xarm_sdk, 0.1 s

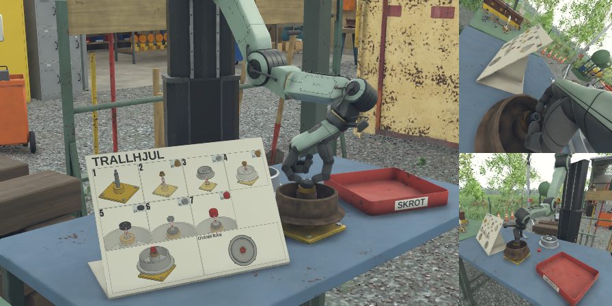R 587 101 125, -1 -4 -100, -25 -97 4, 12, tips 22 34 128, 23 79 130, 8 52 90, -13 48 79. Base. Camera 2029 -529 614, -93 27 -25, 28 96 0
arm.set_servo_cartesian([586.8, 101.4, 124.8, 177.7, -0.3, -14.3])
arm.set_gripper_position(90)
arm.move_thumb(22.1, 34.4, 128.5)
arm.move_index(23.3, 78.9, 130.1)
arm.move_middle(8.0, 52.5, 89.5)
arm.move_ring(-13.4, 48.3, 79.3)
base.move(0.0, 0.0, 0.0)

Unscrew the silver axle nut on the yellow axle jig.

arm.set_servo_cartesian([587.0, 101.3, 124.9, 177.7, -0.2, -14.2])
arm.set_gripper_position(69)
arm.move_thumb(22.1, 37.3, 128.5)
arm.move_index(23.3, 75.9, 130.1)
arm.move_middle(8.0, 52.7, 89.0)
arm.move_ring(-13.4, 48.3, 79.4)
